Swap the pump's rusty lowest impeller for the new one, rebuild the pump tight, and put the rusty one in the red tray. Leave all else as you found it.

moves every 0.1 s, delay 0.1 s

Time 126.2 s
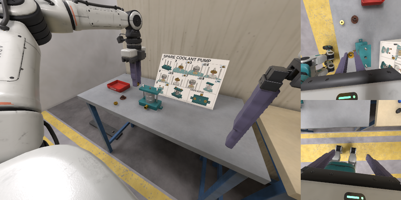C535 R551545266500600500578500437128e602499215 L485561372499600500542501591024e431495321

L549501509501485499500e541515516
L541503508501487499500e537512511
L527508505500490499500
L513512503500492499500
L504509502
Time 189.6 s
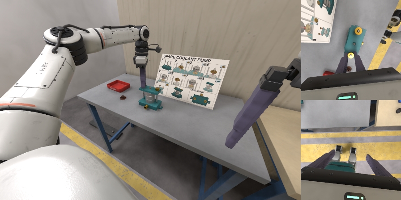C535 R551545266500600500578500437128e602499215 L490571388500600500483500401024e440511332

L500500500500529500500
L500500500500510500500
hold
hold
L500500500500514500500
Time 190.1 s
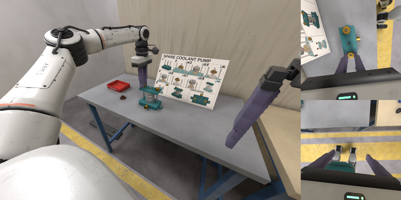C535 R551545266500600500578500437128e602499215 L490572388500600500450500413024e440512333

L500500500500527500500
L500500500500532500500
L500500500500533500500e500498499
L500500500500533500500
L500500500500532500500
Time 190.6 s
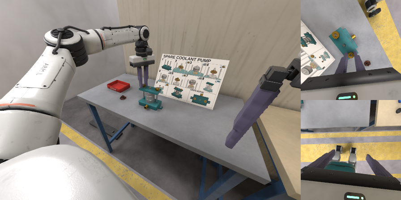C535 R551545266500600500578500437128e602499215 L490572388500600500414500449024e440512333

L500500500500533500500
L500500500500532500500
L500500500500524500500
L500500500500516500500
L500500500500498500500
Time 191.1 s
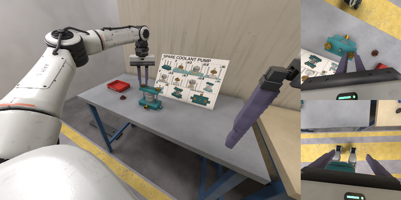C535 R551545266500600500578500437128e602499215 L490572388500600500400500496025e440513333

hold
hold
hold
hold
L500500500500519500500
L500500500500535500520
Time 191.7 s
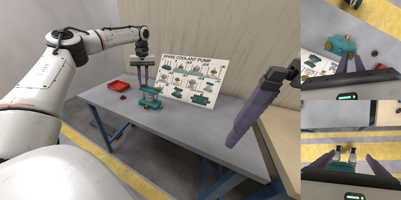C535 R551545266500600500578500437128e602499215 L490572388500600500400500496025e440513333

L500500500500527500500
L500500500500511500500
hold
L500499500
L500491500
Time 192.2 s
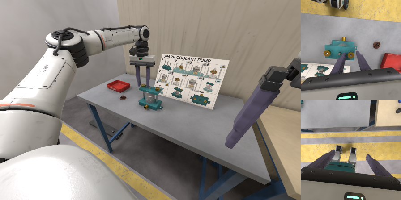C535 R551545266500600500578500437128e602499215 L490572388500600500404500527044e439513333

L500483500500498500500
L501482499500490500500
L502483499500480500500
L505482497500466500500
L509480495500454500500
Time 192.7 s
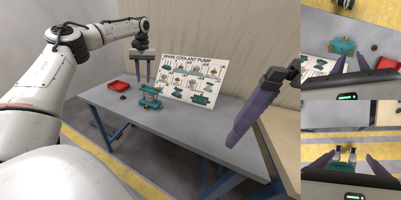C535 R551545266500600500578500437128e602499215 L490563388500600500400500505044e442510332

L515482492500448500500
L520488489500446500500
L525494486500446501500
L528499484500446500500
L527506485500446500500
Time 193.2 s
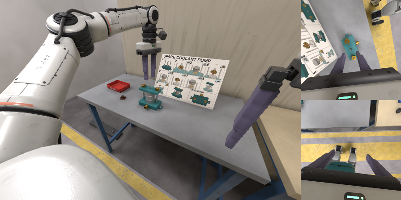C535 R551545266500600500578500437128e602499215 L501556382500600500440500420044e448504330

L522511488500446500500
L515517491499447500500
L510521494500451499500
L505520498500463499500
L502516499500477499500
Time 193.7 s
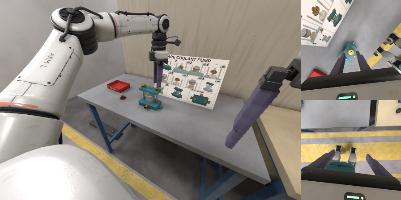C535 R551545266500600500578500437128e602499215 L510565377499600500531501405044e453503329

L501515500500490500500
L500516500500497500470
L500511500
L499504500
hold
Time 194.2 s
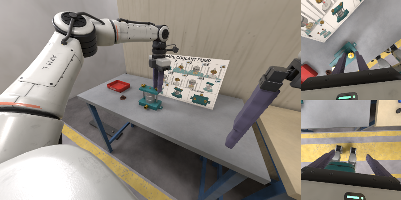C535 R551545266500600500578500437128e602499214 L510572377500600500545500411028e452504330

L500500500
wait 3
L500500500500514500500
L500500500500528500500
L500500500500533500500
L500500500500532500500
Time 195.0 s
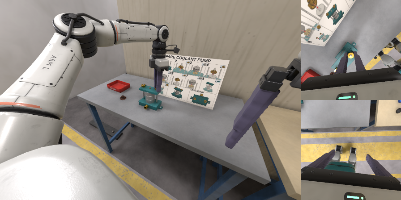C535 R551545266500600500578500437128e602499215 L510572377500600500526500403025e451505330

L499500500500532500500
L500500500500532500500
L500500500500524500500
L500500500500491500500
hold
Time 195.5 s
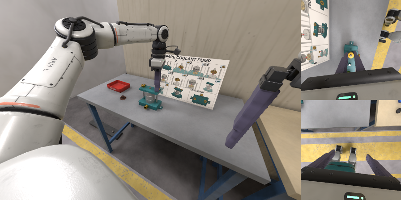C535 R551545266500600500578500437128e602499215 L510572377500600500473500404023e451507331

hold
hold
hold
L500500500500518500500
L500500500500535500521
L500500500500528500500
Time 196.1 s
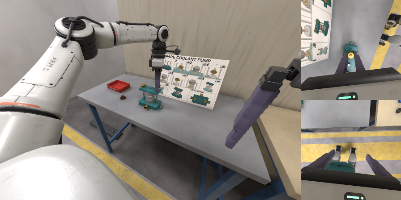C535 R551545266500600500578500437128e602499215 L510572377500600500477500403023e451507331

hold
hold
hold
hold
L500498500500501500494
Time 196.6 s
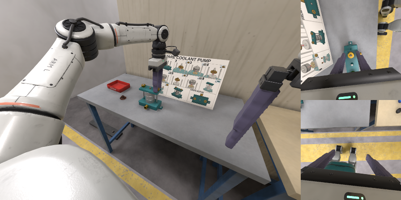C535 R551545266500600500578500437128e602499215 L510572377500600500455500411044e450507331

L500490500
L499481500500499500500
L494480502500498500504
L486484506500497500500
L472492512500495500500
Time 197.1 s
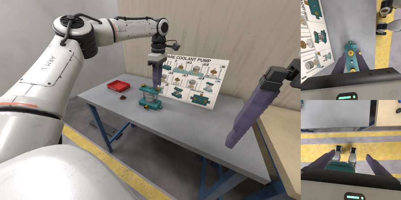C535 R551545266500600500578500437128e602499215 L509565377500600500455500411038e451505330

L461498516500494500500
L454501519500494500500
L452500520500494500500
L452500520500494500500
L451500520500494501500
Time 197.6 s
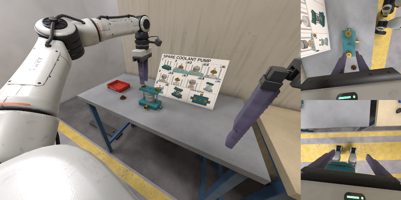C535 R551545266500600500578500437128e602499215 L488563386501600500464500407038e439507330

L451500520500493501500
L452502520500493501500
L454509519500493500500
L457518518500492500500
L465530515500492501500
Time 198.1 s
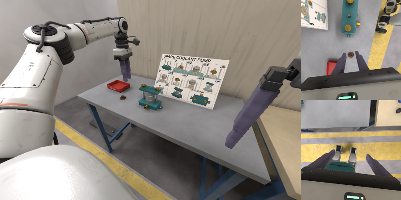C535 R551545266500600500578500437128e602499215 L462565396501600499477500403038e430511330

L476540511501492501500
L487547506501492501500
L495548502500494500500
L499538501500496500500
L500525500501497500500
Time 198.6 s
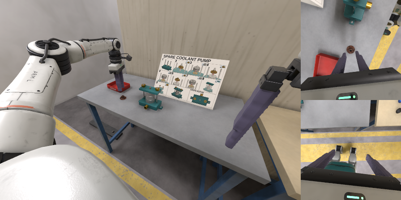C535 R551545266500600500578500437128e602499215 L450586401500600499491499400038e424520331

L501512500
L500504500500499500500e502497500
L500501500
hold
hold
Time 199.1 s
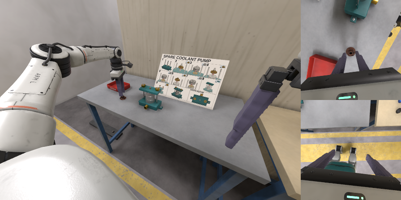C535 R551545266500600500578500437128e602499215 L450594401500600500494500400038e423521332

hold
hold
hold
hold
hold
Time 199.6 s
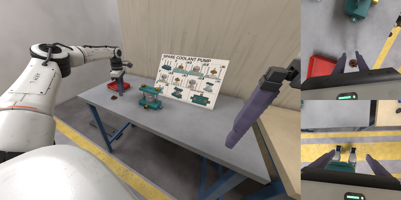C535 R551545266500600500578500437128e602499215 L450594401500600500494500400038e423521332

L495504500
L491509500
L493514500
L497515500500500500470
L499510500
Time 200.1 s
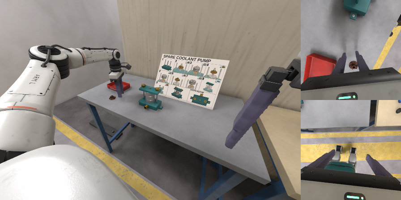C535 R551545266500600500578500437128e602499215 L448598401500600500494500400038e422523331

L500504500
hold
hold
hold
hold
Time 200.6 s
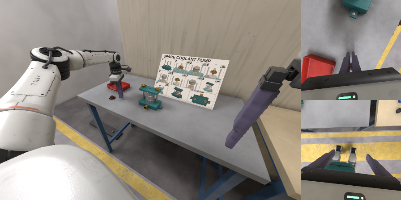C535 R551545266500600500578500437128e602499215 L448600401500600500494500400006e422524332

hold
hold
L500500500500500500532
hold
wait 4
L499496500
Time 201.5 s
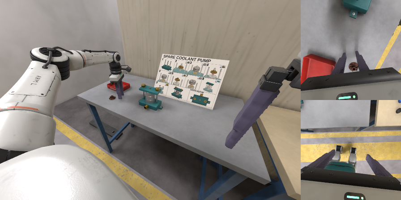C535 R551545266500600500578500437128e602499215 L448600401500600500494500400038e422524332

L497488500
L491484500
L483486500
L474492500
L468497500
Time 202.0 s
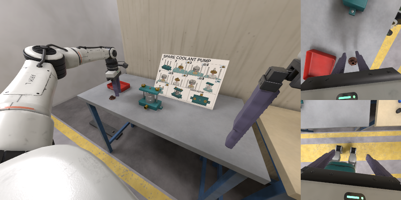C535 R551545266500600500578500437128e602499215 L442594401500600500494500400038e420522330

L471503500
L480509501
L489513501
L496514500
L499511499500500500470
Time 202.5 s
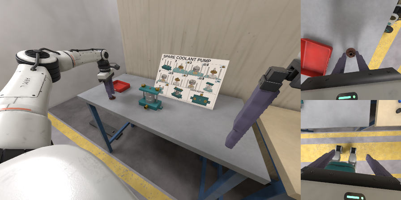C535 R551545266500600500578500437128e602499215 L431598402500600500494500400038e415525329

L500506500
hold
hold
hold
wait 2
L501491497
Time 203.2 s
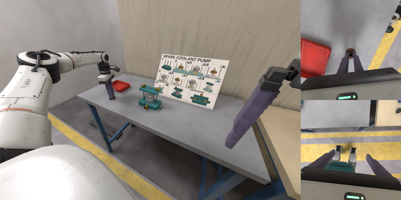C535 R551545266500600500578500437128e602499215 L431600401500600500494500400017e414526329

L503482493
L506478482
L509478469
L512478460
L513477455
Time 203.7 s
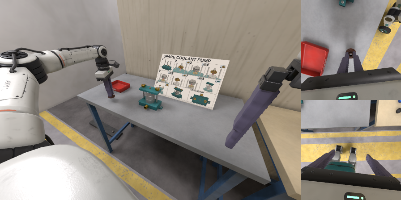C535 R551545266500600500578500437128e602499215 L434590392500600501494501400017e406525323

L514477454
L514477454
L514477453
L513478456
L509484468
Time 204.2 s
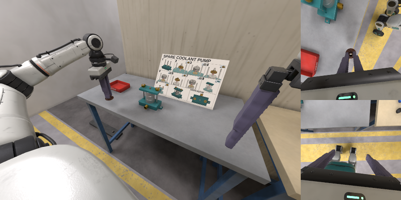C535 R551545266500600500578500437128e602499215 L442577367500600502494502400017e394536315

L505491482
L503495489
L503495490
L503494490
L504494491e500499500
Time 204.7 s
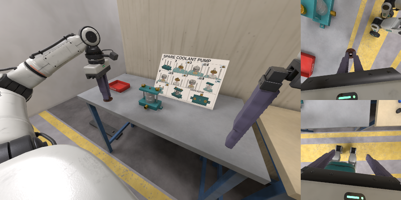C535 R551545266500600500578500437128e602499215 L445572358500600500494500400017e393538314

Re500500500 L503495491e497490495
L502496490e495489494
L502494488e495489493
L505489478e493485490
L509481464e490470482
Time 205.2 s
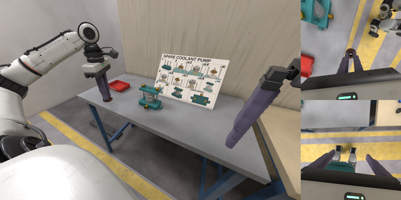C535 R551545266500600500578500437128e602499214 L446570353500600500494500400017e392535313

L512477456e490455474
L514477455e493449469
L513480461e497454470
L510485471e500466476
L506490483e501479484
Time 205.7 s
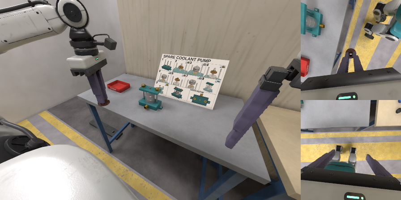C535 R551545266500600500578500437128e602499215 L453559330500600500494500400017e388511297

L503496493
L501499498
hold
hold
B500500504
B500500515
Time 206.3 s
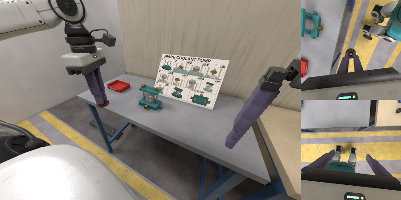C535 R551545266500600500578500437128e602499215 L454558328500600500494500400017e389509295

B500500530
B500500545
R499500501 L499499500 B500500557
B500500565
L499500500 B500500569
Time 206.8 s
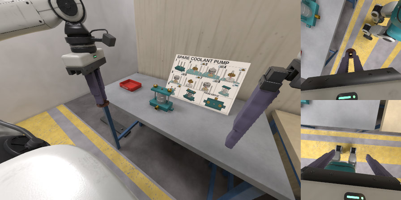C535 R551545266500600500578500437128e602499215 L453557328500600500494500400017e388509295

B500500569
B500500565
B500500557
B500500545
B500500531
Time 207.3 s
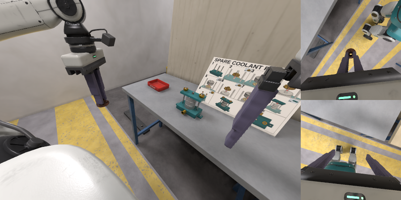C535 R551545266500600500578500437128e602499216 L453558328501600500494500400017e387509294

B500500515
R501500499 L502499500 B505500503
B516500499
B531500499
L501501502 B544500500
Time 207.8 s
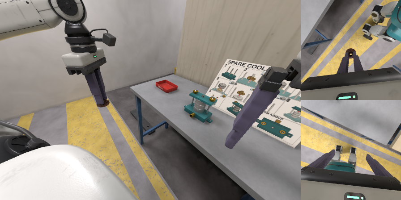C535 R551545266500600500578500437128e602499215 L454557329500600500494500400017e389508296

B553500500
B558500500
B560500500
B557500500
B549500500
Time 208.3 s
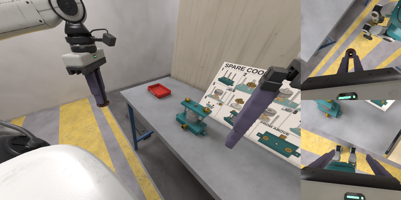C535 R551545266500600500578500437128e602499215 L454557328500600500494500400017e389508295

B539500500
B526500500
B512500500
B502500493
B498500478
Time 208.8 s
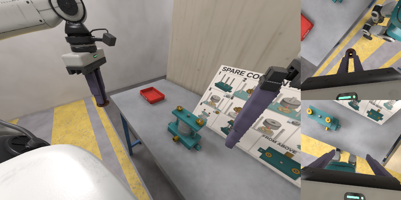C535 R551545266500600500578500437128e601499214 L454558328500600499494499400017e388508295

L501500500 B499500461
B500500447
R501500500 B501500439
B501500437
R500500499 B500500441
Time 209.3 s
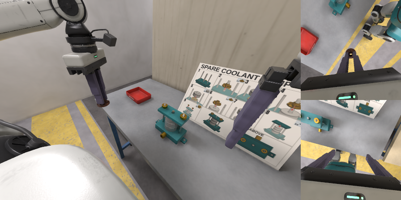C535 R551545266500600500578500437128e602499212 L454558329500600500494500400017e391508298

B500500450
B500500465
B500500483
L499500500
R499500501
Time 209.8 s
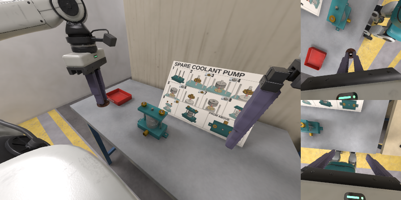C535 R551545266500600500578500437128e602499214 L454558329500600500494500400017e389508295

hold
hold
hold
hold
L498504510
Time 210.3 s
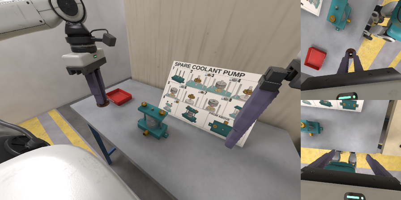C535 R551545266500600500578500437128e602499215 L454558329500600500494500400017e389508295

L496509522
L495514535
L494517543
L493519547
L493520549
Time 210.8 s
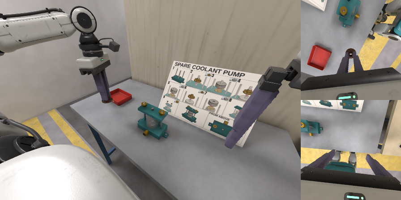C535 R551545266500600500578500437128e602499215 L451565347500600499494499400017e392512303

L493519549
L493519549
L493519550
L493519550
L493519549
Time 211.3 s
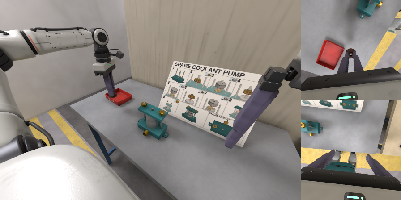C535 R551545266500600500578500437128e602499215 L447575371500600498494498400017e399512312

L493519549
L493518549
L494517547
L496513537
L498509525
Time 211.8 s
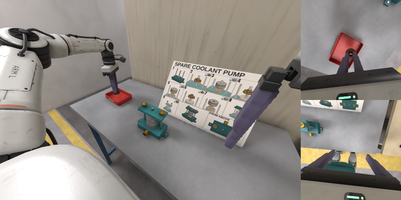C535 R551545266500600500578500437128e602499215 L443585396500600498494498400017e417512325

L500504514
hold
hold
hold
L500500500
